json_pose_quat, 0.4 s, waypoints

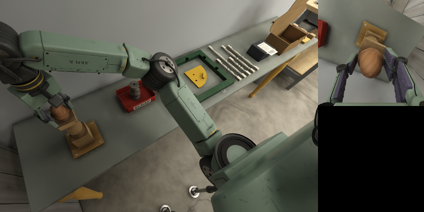R 600 393 243, 0 0 -100, -48 88 0, 57. Base. Camera 258 264 690, 43 -31 -85, -48 -87 8
{"arm": {"position": [0.600, 0.393, 0.243], "rotation": [0.000, -0.249, 0.968, 0.000], "gripper": 0.057}, "base": [0.000, 0.000, 0.000]}

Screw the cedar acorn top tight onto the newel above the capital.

{"arm": {"position": [0.600, 0.393, 0.244], "rotation": [0.001, -0.369, 0.929, 0.000], "gripper": 0.038}}
